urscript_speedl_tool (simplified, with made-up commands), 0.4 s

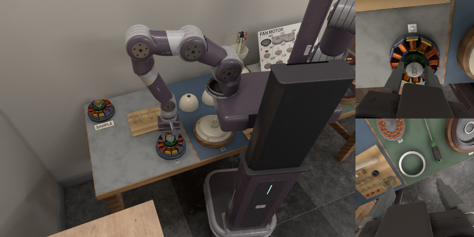R 661 720 953, 0 100 0, 100 0 8, 94. L -61 884 709, 0 100 0, 100 0 8, 49. Base. Camera 967, -2 73 68, 100 3 0

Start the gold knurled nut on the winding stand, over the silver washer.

right: speedl(in_tool([0.000, 0.000, 0.000, 0.00, 0.00, 0.00]), a=5)
right: rq_move(0)
left: speedl(in_tool([-0.002, -0.001, -0.030, 0.00, 0.00, 0.00]), a=5)
left: rq_move(119)
set_base([0.000, 0.000, 0.000])
